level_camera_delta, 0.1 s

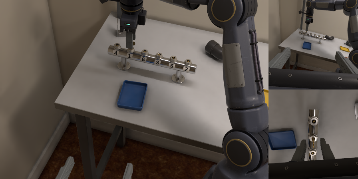R 2 772 934, 0 100 0, 19 0 98, 34. L -59 639 385, 22 18 96, 97 -13 -19, 110. Camera 894, 1 73 68, 100 -2 0

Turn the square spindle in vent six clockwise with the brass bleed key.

R500501500500467500500 L500500500500500500500
